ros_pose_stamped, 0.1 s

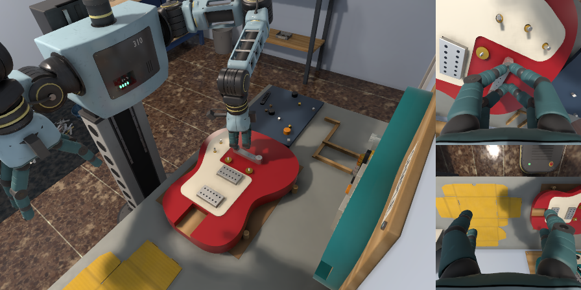R 353 -361 321, 0 0 -100, 0 100 0, 112, tips 19 -66 131, 19 66 131, -19 66 131, -19 -66 131. L 435 88 79, 7 4 -100, -43 90 0, 2, tips 21 8 131, 19 -10 131, -19 -5 131, -19 5 131. Base. Camera 776 -415 684, -47 53 -71, 80 60 -7
right_pose: {position: {x: 0.3534, y: -0.3611, z: 0.3210}, orientation: {x: 0.000, y: -1.000, z: -0.001, w: 0.001}}
right_gripper: {position: 0.1117}
right_thumb: {thumb_x: 0.0186, thumb_y: -0.0659, thumb_z: 0.1311}
right_index: {index_x: 0.0186, index_y: 0.0658, index_z: 0.1312}
right_middle: {middle_x: -0.0186, middle_y: 0.0657, middle_z: 0.1312}
right_ring: {ring_x: -0.0186, ring_y: -0.0658, ring_z: 0.1312}
left_pose: {position: {x: 0.4348, y: 0.0877, z: 0.0787}, orientation: {x: -0.220, y: 0.975, z: 0.009, w: 0.040}}
left_gripper: {position: 0.0019}
left_thumb: {thumb_x: 0.0213, thumb_y: 0.0085, thumb_z: 0.1311}
left_index: {index_x: 0.0186, index_y: -0.0096, index_z: 0.1312}
left_middle: {middle_x: -0.0186, middle_y: -0.0046, middle_z: 0.1308}
left_ring: {ring_x: -0.0186, ring_y: 0.0048, ring_z: 0.1310}
base: {forward: 0.0000, left: 0.0000, turn_left: 0.000}

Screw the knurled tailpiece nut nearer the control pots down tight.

right_pose: {position: {x: 0.3539, y: -0.3612, z: 0.3208}, orientation: {x: 0.000, y: -1.000, z: 0.000, w: 0.001}}
right_thumb: {thumb_x: 0.0186, thumb_y: -0.0658, thumb_z: 0.1312}
right_index: {index_x: 0.0186, index_y: 0.0657, index_z: 0.1312}
right_ring: {ring_x: -0.0186, ring_y: -0.0657, ring_z: 0.1312}
left_pose: {position: {x: 0.4347, y: 0.0876, z: 0.0743}, orientation: {x: -0.216, y: 0.975, z: 0.010, w: 0.042}}
left_gripper: {position: 0.0000}
left_thumb: {thumb_x: 0.0192, thumb_y: -0.0005, thumb_z: 0.1251}
left_index: {index_x: 0.0186, index_y: 0.0074, index_z: 0.1212}
left_middle: {middle_x: -0.0186, middle_y: 0.0094, middle_z: 0.1208}
left_ring: {ring_x: -0.0186, ring_y: -0.0092, ring_z: 0.1210}
base: {forward: 0.0002, left: 0.0000, turn_left: 0.000}
